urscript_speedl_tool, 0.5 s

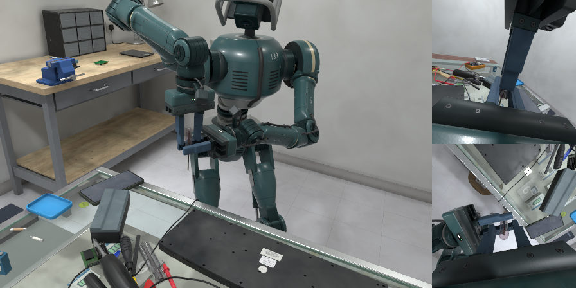R -47 353 757, 0 100 1, -84 0 -55, 36. L -56 380 751, -83 0 -55, -55 -1 83, 16. Camera 530, 2 44 90, 100 -6 0

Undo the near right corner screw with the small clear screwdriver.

speedl(in_tool([0.001, 0.000, 0.001, 0.00, 0.00, -0.02]), a=5) # right
rq_move(255) # right
speedl(in_tool([0.000, 0.000, 0.000, 0.00, 0.00, 0.00]), a=5) # left
rq_move(255) # left
